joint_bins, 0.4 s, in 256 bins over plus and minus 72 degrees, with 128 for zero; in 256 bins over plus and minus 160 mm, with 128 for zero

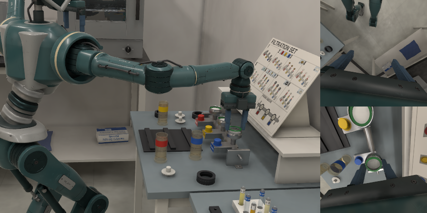R joints 79 80 -75 61 -94 93 -72, 397 -652 881, 0 0 -100, 79 -61 0, 46. L joints 144 49 -103 116 -46 101 -113, 309 184 1120, 0 0 -100, 0 100 0, 110. Torso joints 309. Base. Camera -724 -1324 1391, 69 64 -33, 69 -72 5

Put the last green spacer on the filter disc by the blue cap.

127 128 128 128 129 127 128 117 128 128 128 128 128 128 128 255 128 128 128 128
